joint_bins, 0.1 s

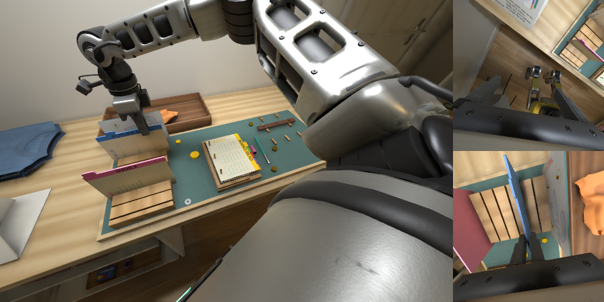R joints 112 17 -121 74 -62 75 -22, 527 -102 137, 0 1 -100, 93 -36 0, 10. L joints 157 56 -115 112 135 -107 54, 298 248 364, 0 0 -100, 0 -100 0, 110. Torso joints 356. Base. Head -41 48. Camera 99 -52 428, 51 -45 -74, -66 -75 0

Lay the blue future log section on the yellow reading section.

128 128 128 128 128 128 128 0 128 128 128 128 128 128 128 255 128 128 128 128 128 128
